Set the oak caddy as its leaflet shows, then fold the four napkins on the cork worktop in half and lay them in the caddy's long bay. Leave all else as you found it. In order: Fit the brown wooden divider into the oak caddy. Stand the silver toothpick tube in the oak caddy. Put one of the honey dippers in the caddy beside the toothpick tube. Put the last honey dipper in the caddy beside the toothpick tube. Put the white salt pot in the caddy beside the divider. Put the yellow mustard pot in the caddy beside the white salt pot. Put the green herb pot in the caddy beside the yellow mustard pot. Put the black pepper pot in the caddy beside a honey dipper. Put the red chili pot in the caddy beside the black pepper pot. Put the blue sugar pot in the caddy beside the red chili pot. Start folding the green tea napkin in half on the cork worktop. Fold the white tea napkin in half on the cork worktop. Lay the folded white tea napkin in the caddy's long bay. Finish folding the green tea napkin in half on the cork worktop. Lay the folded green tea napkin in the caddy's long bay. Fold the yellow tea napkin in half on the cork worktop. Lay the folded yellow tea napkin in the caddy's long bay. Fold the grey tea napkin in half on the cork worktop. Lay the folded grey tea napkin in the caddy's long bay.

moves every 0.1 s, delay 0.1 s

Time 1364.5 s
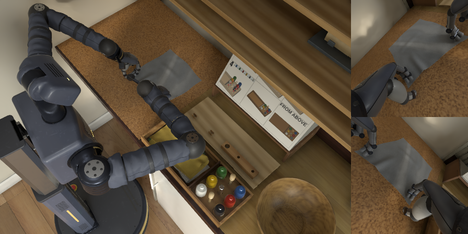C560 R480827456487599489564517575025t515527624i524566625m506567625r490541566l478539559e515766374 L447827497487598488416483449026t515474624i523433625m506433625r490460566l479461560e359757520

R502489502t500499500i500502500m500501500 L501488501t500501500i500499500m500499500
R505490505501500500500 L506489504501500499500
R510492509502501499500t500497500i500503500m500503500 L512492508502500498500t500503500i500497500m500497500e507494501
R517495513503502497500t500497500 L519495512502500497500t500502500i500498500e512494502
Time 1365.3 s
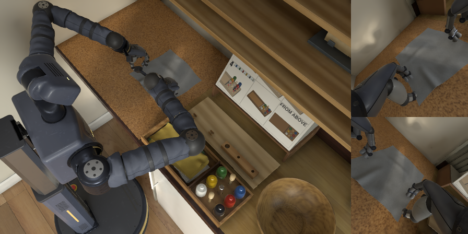C560 R492822466493600496568507573036t515522624i524572625m506573625r490541566l478539559e514763376 L461822506495600494415492448036t515479624i524427625m506427625r490460566l479461560e367755521

R525500520504504496500t500496500i500503500m500503500 L527500518503499495500t500504500i500497500m500496500
R523501518504503496500i500503500m500503500 L525501517503500495500
R519502515504502496500t500497500 L521502514503500496500i500498500
R513504510503502497500 L514504510502500497500e510499500
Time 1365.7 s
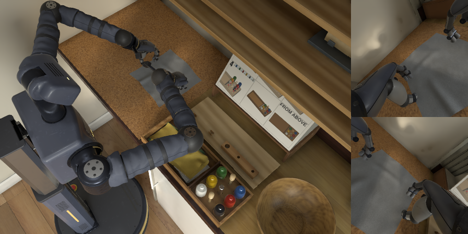C560 R502822473498600501571501570043t515518624i524576625m506576625r490541566l478539559e513764379 L471822513500600497415499448043t515482624i524424625m506424625r490460566l479461560e372755522

R508505506 L508506506501500498500
R504506503 L504507503
R501506501 L501506501
R500506500 L500505500
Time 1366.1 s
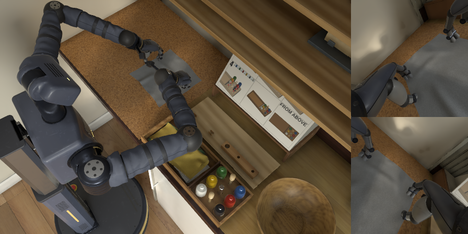C560 R505825476500600503572498569044t515517624i524576625m506576625r490541566l478539559e512766380 L474825515502600499415501448044t515483624i524424625m506423625r490460566l479461560e376756522

L500504499
R500501499
hold
hold
R500500500
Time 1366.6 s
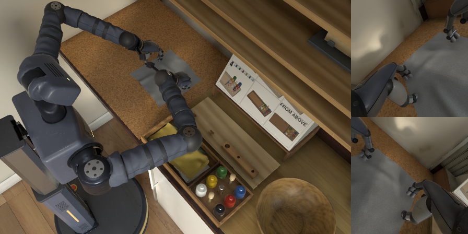C560 R505826476500600503572498569044t515517624i524576625m506576625r490541566l478539559e512767380 L474826515503600499415502448044t515483624i524424625m506423625r490460566l479461560e376756522

hold
R500501500
L500501500
R500502500 L500502500
R500503500 L499503500500500499500
R500505500 L499504500
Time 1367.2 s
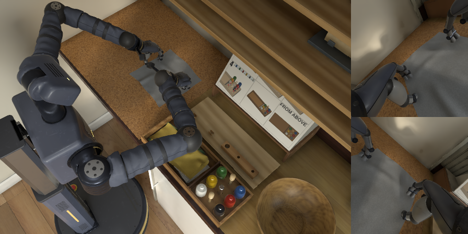C560 R505827476500600503572498569044t515517624i524576625m506576625r490541566l478539559e512767380 L474827515503600499415502448044t515483624i524424625m506423625r490460566l479461560e376756522

R499505500 L500505500
R499504500 L500505500
R500503500 L500504500
R501503500 L499504500
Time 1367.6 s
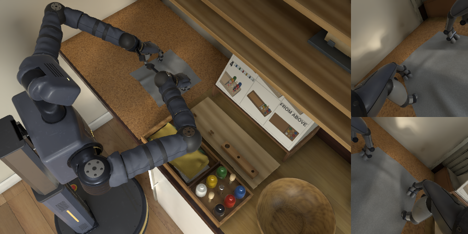C560 R505828476500600503572498569045t515517624i524576625m506576625r490541566l478539559e512768381 L474828515504600499415502448044t515483624i524424625m506423625r490460566l479461560e376757522

L500505500
R500503500
R500503500500500499500t500502500 L500505500501499500500t501500500
R501503500t501506499i500498500m500497499r500500499 L500505501t501495500i500502500m500502500r500500499l500500499
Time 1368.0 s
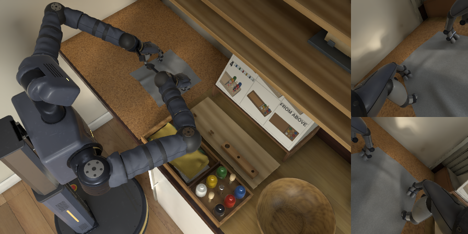C560 R505828476500600503572498569044t515517624i524576625m506576625r490541566l478539559e512768381 L474828515504600499415502448044t514483624i524424625m506423625r490460566l479461560e376757522

R502503501t500503500m500497500r500500501 L501505501t501490499i500505499m500505499r500500497l500500497
Rt500506500i499498500m500497500r500499500 L502505502t502482497i499509499m500508498
R503503503t500499500i500498500r500500501 Lt503473494i499512498m500511497r500500497
Rt500507499i500497500m500498499r500500499 L503505503500500499500t503472493i499511498m500510497r500500497l501499498
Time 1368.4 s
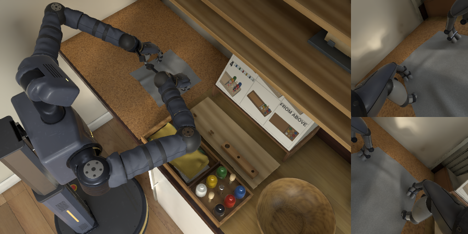C560 R505828476500600503572498569042t515517624i523574625m506573625r490540566l478539559e512768381 L474829515503600499415502447023t515470622i523433624m506432623r490460563l479460557e377757522

R504504503t501516497i500493499m500494498r500500497l501501498 L504503503t502485497m500507499r500500497l501499498
Rt501505500i500499500m500499500r500500501l501500500 Lt498520505i501493502m500494503r500499504l500500502
R503503501501500499500t501514498i499496499m500495499r500500499l500500499 L501502501t498521507m500493504r500499504l500500503
R503503502t500499501i500500501m500500502r500500502l500500502 L502502501t499516504i502490503
